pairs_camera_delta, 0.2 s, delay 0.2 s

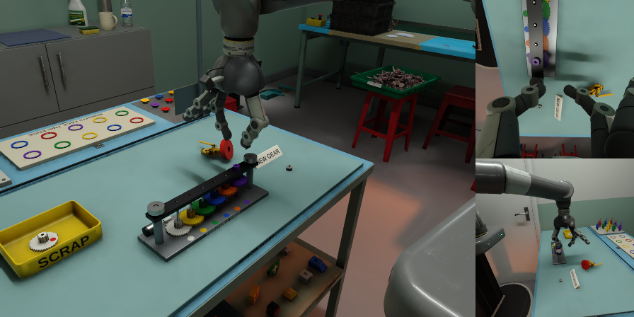R -3 -52 816, -3 87 50, -74 -35 58, 32, tips 0 -28 175, 30 125 157, 0 27 178, -30 125 157. Base. Camera 493, 3 -87 -49

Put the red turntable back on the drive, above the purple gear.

position x=-15 y=-25 z=+28 rotation rx=+2.3 ry=+19.1 rz=+5.2 grip=+40 thumb thumb_x=+0 thumb_y=-20 thumb_z=+0 index index_x=+0 index_y=-1 index_z=+0 middle middle_x=+0 middle_y=+20 middle_z=+0 ring ring_x=+0 ring_y=+0 ring_z=+0 | base forward=+0 left=+0 turn_left=+0.0
